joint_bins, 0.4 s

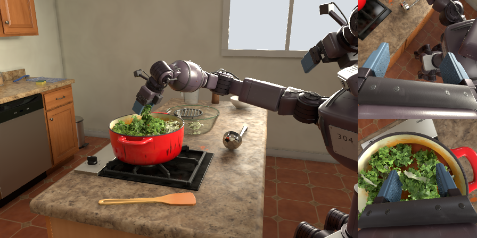R joints 105 85 -61 77 -115 94 72, 780 -546 1128, 29 -46 -84, -85 -53 0, 63. L joints 113 49 -20 108 -53 86 -1, 486 18 1344, -27 -76 -60, -96 28 8, 94. Torso joints 131. Camera 1195 527 1436, -45 -84 -30, -88 48 0

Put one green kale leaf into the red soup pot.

114 127 126 130 126 114 135 120 128 128 128 128 128 128 128 255 128
